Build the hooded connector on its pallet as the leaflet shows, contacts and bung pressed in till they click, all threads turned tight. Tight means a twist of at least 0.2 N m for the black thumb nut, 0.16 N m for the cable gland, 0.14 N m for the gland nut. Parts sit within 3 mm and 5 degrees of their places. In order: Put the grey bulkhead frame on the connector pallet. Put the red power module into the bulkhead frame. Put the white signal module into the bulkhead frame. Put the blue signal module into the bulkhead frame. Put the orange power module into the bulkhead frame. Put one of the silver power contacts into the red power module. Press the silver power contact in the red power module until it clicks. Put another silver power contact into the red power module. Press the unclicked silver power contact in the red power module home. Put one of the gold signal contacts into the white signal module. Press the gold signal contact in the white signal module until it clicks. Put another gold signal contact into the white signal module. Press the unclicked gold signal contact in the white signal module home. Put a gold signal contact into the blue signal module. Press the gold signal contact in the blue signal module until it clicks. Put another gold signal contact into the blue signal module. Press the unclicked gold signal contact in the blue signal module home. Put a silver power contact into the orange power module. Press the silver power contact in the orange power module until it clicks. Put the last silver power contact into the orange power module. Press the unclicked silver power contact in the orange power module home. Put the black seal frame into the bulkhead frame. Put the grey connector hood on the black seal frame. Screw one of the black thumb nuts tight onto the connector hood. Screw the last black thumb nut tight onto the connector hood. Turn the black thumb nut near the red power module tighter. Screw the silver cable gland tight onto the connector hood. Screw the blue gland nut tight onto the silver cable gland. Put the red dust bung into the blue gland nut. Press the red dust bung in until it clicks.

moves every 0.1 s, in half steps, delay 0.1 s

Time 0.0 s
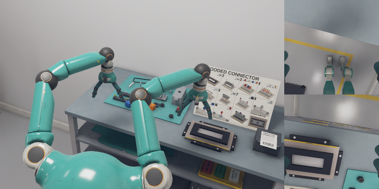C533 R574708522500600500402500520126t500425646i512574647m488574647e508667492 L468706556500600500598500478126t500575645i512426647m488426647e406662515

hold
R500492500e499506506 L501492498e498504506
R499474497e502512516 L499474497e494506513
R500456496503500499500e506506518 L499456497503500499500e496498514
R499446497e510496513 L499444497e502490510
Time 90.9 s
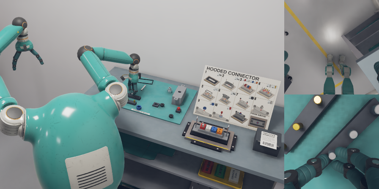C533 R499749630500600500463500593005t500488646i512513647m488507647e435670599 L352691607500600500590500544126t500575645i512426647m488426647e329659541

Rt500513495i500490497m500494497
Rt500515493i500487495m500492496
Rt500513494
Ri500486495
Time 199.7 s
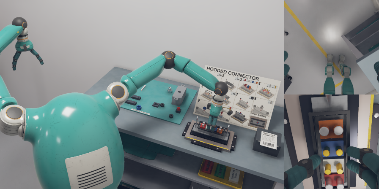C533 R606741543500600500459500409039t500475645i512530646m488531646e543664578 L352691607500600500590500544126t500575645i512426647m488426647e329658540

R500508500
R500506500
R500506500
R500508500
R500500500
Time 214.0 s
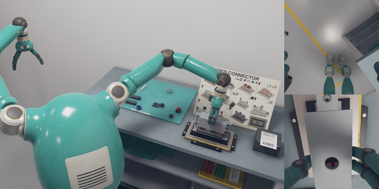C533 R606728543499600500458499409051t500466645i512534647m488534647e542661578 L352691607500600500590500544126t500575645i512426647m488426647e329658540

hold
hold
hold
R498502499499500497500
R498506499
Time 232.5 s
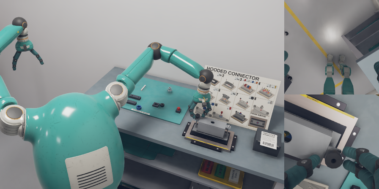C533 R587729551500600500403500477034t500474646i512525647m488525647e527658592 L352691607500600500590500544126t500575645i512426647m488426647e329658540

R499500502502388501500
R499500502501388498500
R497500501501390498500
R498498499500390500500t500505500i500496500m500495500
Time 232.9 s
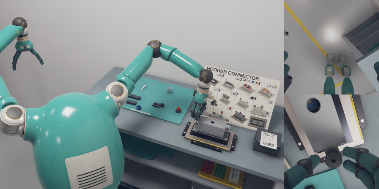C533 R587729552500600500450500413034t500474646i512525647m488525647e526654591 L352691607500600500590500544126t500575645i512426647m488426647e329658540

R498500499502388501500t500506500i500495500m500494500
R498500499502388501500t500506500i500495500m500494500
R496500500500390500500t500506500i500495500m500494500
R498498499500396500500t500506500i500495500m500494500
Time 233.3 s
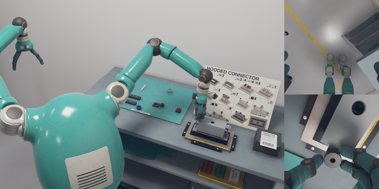C533 R587729552500600500520500402023t500480646i512520647m488519647e526651589 L352691607500600500590500544126t500575645i512426647m488426647e329658540

R498500499500434500500t500501500i500495500m500499500
R502500501500476500500t500506498i500496499m500496498
Rt500516493i500489496m500488495
Rt500524488i500483492m500482492
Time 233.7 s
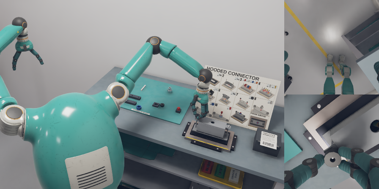C533 R586729552500600500556500417018t500482646i512518647m488517647e525648587 L352691607500600500590500544126t500575645i512426647m488426647e329658540

R500500500500508500500t500525487i500482492m500480492
R502498501500546500500t500525487i500481492m500480492
R502498501500588500500
R504498502498606499500
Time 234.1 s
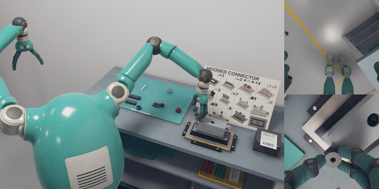C533 R586729552500600500527500404016t500483645i512517646m488516646e525650588 L352691607500600500590500544126t500575645i512426647m488426647e329658540

R504498500498610499500
R503498499498612499500
R503498499500610500500
R503498499500610500500
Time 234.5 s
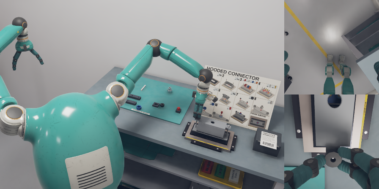C533 R587729552499600500449500414016t500483645i512517646m488516646e526654591 L352691607500600500590500544126t500575645i512426647m488426647e329658540

R503498499498612499500
R501498498498610499500
R502498496498610499500
R502498496500610500500
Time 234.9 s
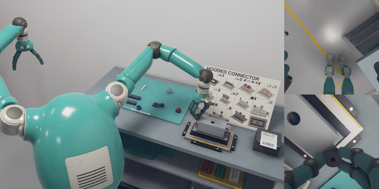C533 R587729552500600500405500469016t500484645i512517646m488516646e527657592 L352691607500600500590500544126t500575645i512426647m488426647e329658540

R501496498498610499500
R501496498498610499500
R501498498500610500500
R499498497500610500500
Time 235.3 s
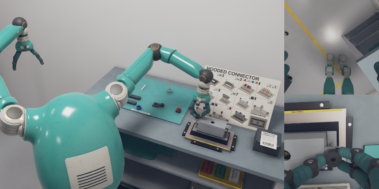C533 R587729551500600500418500557016t500484645i512517646m488516646e527661594 L352691607500600500590500544126t500575645i512426647m488426647e329658540

R499498497498612499500
R498496499498610499500
R498496499500610500500
R498498499500610500500
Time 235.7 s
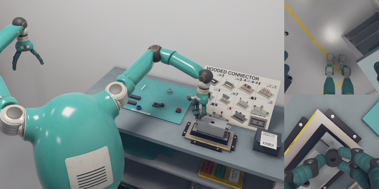C533 R587729551500600500475500597016t500483645i512517646m488516646e528663595 L352691607500600500590500544126t500575645i512426647m488426647e329658540

R498498499499612502500
R497496501500612500500
R499496502500610500500
R499498502497610501500
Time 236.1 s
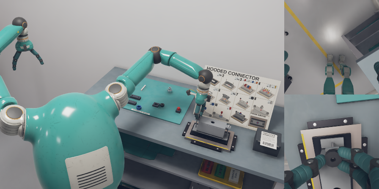C533 R587729551500600500562500578016t500484645i512517646m488516646e528667596 L352691607500600500590500544126t500575645i512426647m488426647e329658540

R498498499497610501500
R499498502500610500500
R499498502500610500500
R499496502500610500500
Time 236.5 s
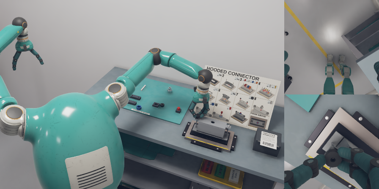C533 R586729551500600500598500519016t500483645i512517646m488516646e528668597 L352691607500600500590500544126t500575645i512426647m488426647e329658540

R500498500498602499500t500519491i500485494m500486494
R502498501500568500500t500507497i500495498m500495498
R502498501500528500500t500499500i500501500m500501500
Rt500498500i500502500m500502500
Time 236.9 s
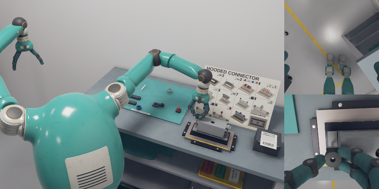C533 R586729551500600500591500459019t500481645i512518646m488517647e528671597 L352691607500600500590500544126t500575645i512426647m488426647e329658540

Rt500498500i500504500m500503500
Rt500498499i500505500m500504500
Rt500494499i500506500m500507500
Rt500494500
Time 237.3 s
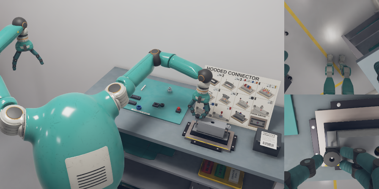C533 R586729551500600500591500459026t500478645i512522646m488520647e528671597 L352691607500600500590500544126t500575645i512426647m488426647e329658540

Rt500496500
hold
hold
R500500500500492500500
R500500500500454500500
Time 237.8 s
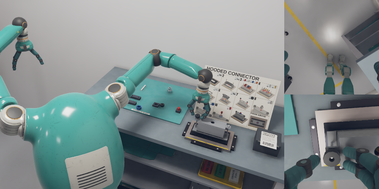C533 R586729551500600500591500459035t500474645i512525646m488525647e528671597 L352691607500600500590500544126t500575645i512426647m488426647e329658540

R499500497500414500500
R499500497502396501500
R499500497502390501500
R501500498500390500500
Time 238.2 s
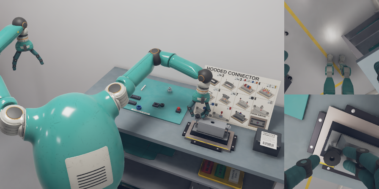C533 R586729551500600500599500510035t500474645i512525646m488525647e528669597 L352691607500600500590500544126t500575645i512426647m488426647e329658540

R503500499500390500500
R502500501502388501500
R500500500502390501500
R500500500500388500500
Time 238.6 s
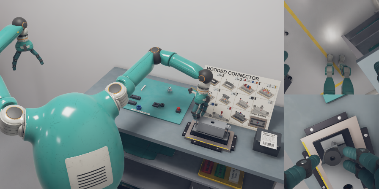C533 R587729551500600500552500585035t500473645i512525646m488525647e528666596 L352691607500600500590500544126t500575645i512426647m488426647e329658540

R502500501501388498500
R504500502503390499500
R502500501502390501500
R502500501500390500500
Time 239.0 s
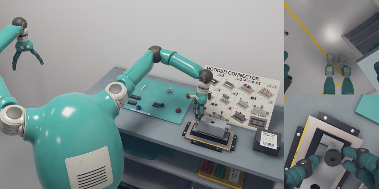C533 R587729551500600501473499596035t500473645i512525646m488525647e528663594 L352691607500600500590500544126t500575645i512426647m488426647e329658540

R502500501500390500500
R501500503500388500500
R501500503501388498500
R501500503503390499500
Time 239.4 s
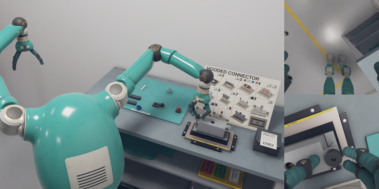C533 R587729551500600500411500546035t500473645i512525646m488525647e527661594 L352691607500600500590500544126t500575645i512426647m488426647e329658540

R499500502502390501500
R499500502500390500500
R499500502500390500500
R499500502500390500500
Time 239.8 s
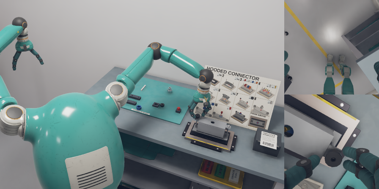C533 R587729552500600500403500476035t500473645i512525646m488525647e527658593 L352691607500600500590500544126t500575645i512426647m488426647e329658540

R499500502502390501500
R497500501502390501500
R497500501501388498500t500503500i500496500m500496500
R497502501501390498500t500504500m500495500
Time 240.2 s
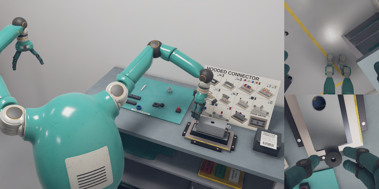C533 R587729552499600500451500413035t500473645i512525646m488525647e526655591 L352691607500600500590500544126t500575645i512426647m488426647e329658540

R497500501502390501500i500496500m500495500
R496500498501390503500t500504500i500496500m500495500
R498500499500396500500t500504500i500496500m500495500
R498500499500434500500i500496500m500495500
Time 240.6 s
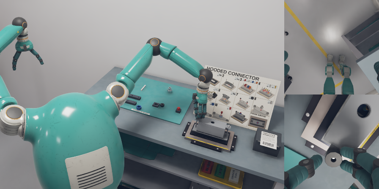C533 R586729552500600500539500408024t500478645i512520646m488519647e525649588 L352691607500600500590500544126t500575645i512426647m488426647e329658540

R500500500t500504501i500495500m500499500
R502500501500496500500i500501500m500501500
Rt500503499i500496499m500495499
Rt500513494i500489496m500487495
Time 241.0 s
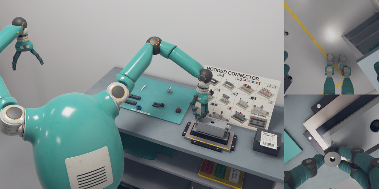C533 R586729552500600500556500417021t500481646i512519647m488518647e525649588 L352691607500600500590500544126t500575645i512426647m488426647e329658540

R502502501500508500500t500522489i500481493m500479492
R502500501500546500500t500524488i500480492m500479491
R501500503500586500500t500524488i500480492m500479491
R503500503498606499500
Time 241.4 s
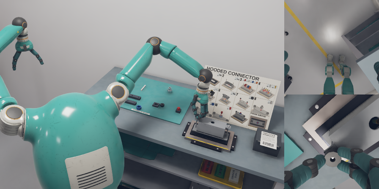C533 R586729552500600500536500407016t500483645i512517646m488515646e525651589 L352691607500600500590500544126t500575645i512426647m488426647e329658540

R504500502498612499500
R504500502500612500500
R504498500500610500500
R504498500498610499500
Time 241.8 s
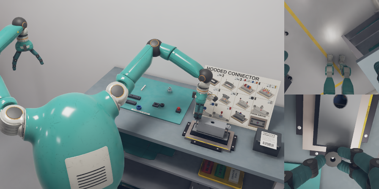C533 R587729552500600500467500406016t500483644i512517646m488515646e526654591 L352691607500600500590500544126t500575645i512426647m488426647e329658540

R503500499498612499500
R503498499498612499500
R503498499498610499500
R503498497498610499500
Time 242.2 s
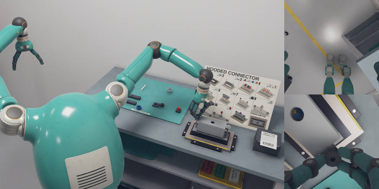C533 R587729552500600500409500460016t500483644i512517646m488515646e527657592 L352691607500600500590500544126t500575645i512426647m488426647e329658540

R502498496500612500500
R501498498500612500500
R501498498498610499500
R501498498498610499500
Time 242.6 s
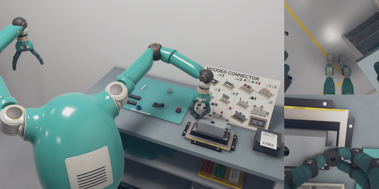C533 R587729551500600500408499539016t500483644i512517646m488515646e527661593 L352691607500600500590500544126t500575645i512426647m488426647e329658540

R501498498498612499500
R499498497500612500500
R499498497500610500500
R498498499499610502500
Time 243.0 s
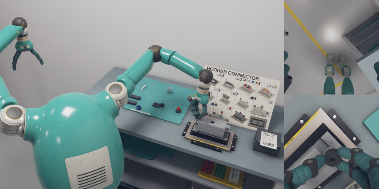C533 R587729551500600501476500597016t500483644i512517646m488515646e528664595 L352691607500600500590500544126t500575645i512426647m488426647e329658540

R498498499497610501500
R498498499498610499500
R498498499498610499500
R499498502500612500500
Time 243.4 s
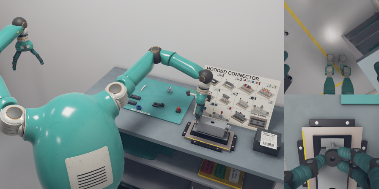C533 R587729551500600500545500590016t500483644i512517646m488515646e528666596 L352691607500600500590500544126t500575645i512426647m488426647e329658540

R499498502500612500500
R499498502500610500500
R499498502499610502500
R499498502499610502500
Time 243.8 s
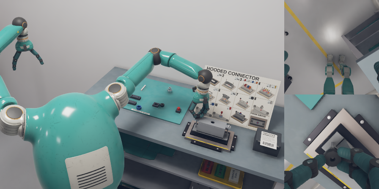C533 R586729551500600500596500528016t500483644i512517646m488515646e528669597 L352691607500600500590500544126t500575645i512426647m488426647e329658540

R499498502498604499500t500518492i500485494m500485494
R500498500498568499500t500506498i500495499m500495499
R502498501500528500500t500499500i500501500m500501500
Rt500498500i500502500m500502500
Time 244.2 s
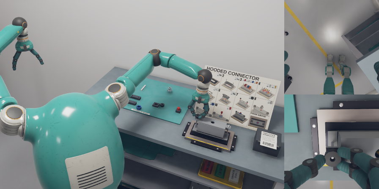C533 R586729551500600500592500461017t500482645i512517646m488515647e528671598 L352691607500600500590500544126t500575645i512426647m488426647e329658540

Rt500498500i500504500m500503500
Rt500497500i500504500m500504500
Rt500494500i500506500m500508500
Rt500494500
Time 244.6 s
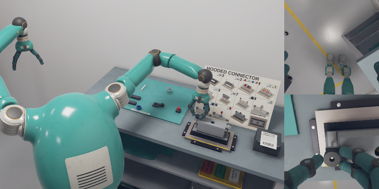C533 R586729551500600500591500459026t500478645i512521647m488520647e528671597 L352691607500600500590500544126t500575645i512426647m488426647e329658540

Rt500497500m500504500
R498500499500492500500
R498500499500456500500
R501500498500414500500
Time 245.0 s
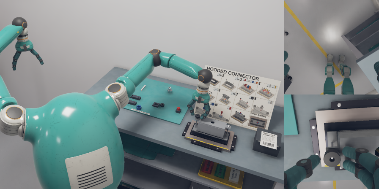C533 R586729551500600500592500461034t500473645i512525647m488525647e528671597 L352691607500600500590500544126t500575645i512426647m488426647e329658540

R501500498500394500500
R499500497502390501500
R499500497502388501500
R501500498500390500500
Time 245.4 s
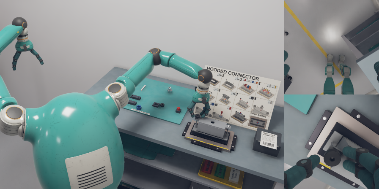C533 R586729551500600500592500540034t500474645i512525647m488525647e528668596 L352691607500600500590500544126t500575645i512426647m488426647e329658540

R503500499500390500500
R502500501500390500500
R503500499502388501500
R502500501502390501500
